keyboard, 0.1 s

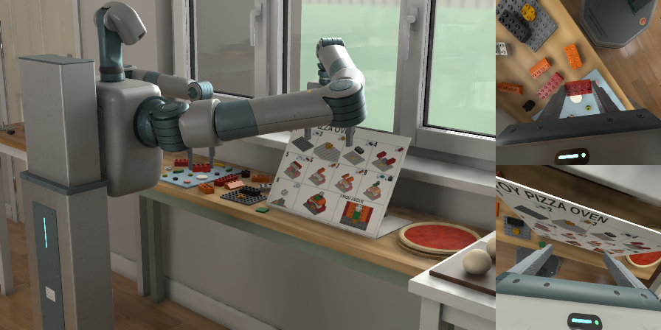R 235 450 1930, 0 100 0, 81 0 -59, 128. L -164 619 2253, -1 100 0, -96 -1 -27, 63. Base. Camera 692, 0 26 96, 100 0 0

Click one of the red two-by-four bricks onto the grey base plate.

L> d19 s15 q5 x12
